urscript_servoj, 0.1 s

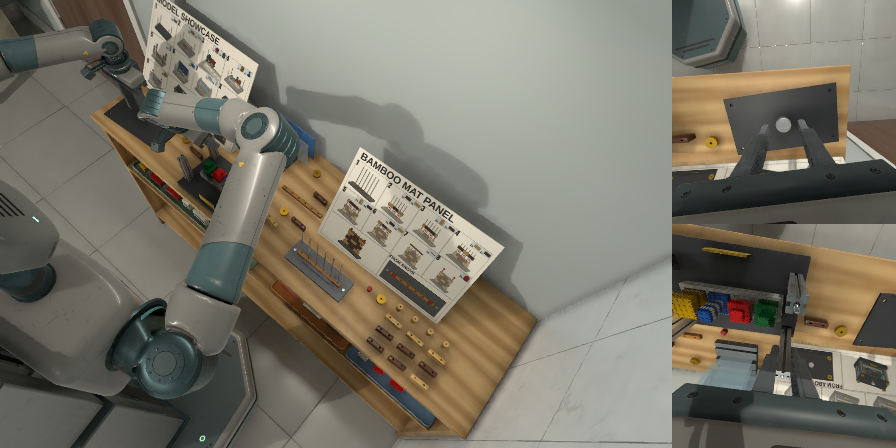R joints 104 -8 -111 91 -99 74 -69, 601 151 98, 40 -7 -92, 17 99 0, 20. L joints 83 61 -87 95 -94 87 -151, 606 437 59, -1 0 -100, 10 100 0, 50. Torso joints 630. Base. Camera 73 -467 1141, 42 15 -89, 50 -86 9
servoj([1.8219, -0.1398, -1.9373, 1.5843, -1.7313, 1.2986, -1.2031]) # right
rq_move(216) # right
servoj([1.4559, 1.0569, -1.5237, 1.6565, -1.6334, 1.5264, -2.6373]) # left
rq_move(156) # left
set_torso([0.630])
set_base([0.000, 0.000, 0.0000])

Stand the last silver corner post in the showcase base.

servoj([1.8068, -0.1429, -1.9496, 1.5829, -1.7479, 1.2898, -1.1929]) # right
rq_move(227) # right
set_base([0.000, 0.000, -0.0001])
